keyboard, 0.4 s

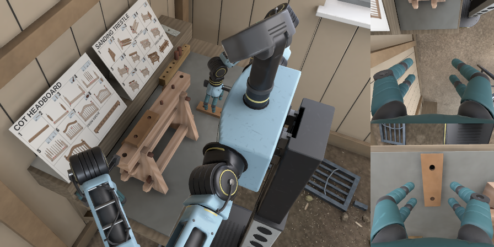R 128 1121 972, -1 100 0, -43 -1 -90, 66, tips 19 -41 131, 19 41 131, -19 41 131, -19 -41 131. L -224 807 346, -9 99 5, 89 10 -45, 72, tips 19 44 131, 19 -44 131, -19 -44 131, -19 44 131. Base. Camera 1201, 0 80 60, 100 0 0

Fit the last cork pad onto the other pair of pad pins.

R> a2 f34 w1 l1
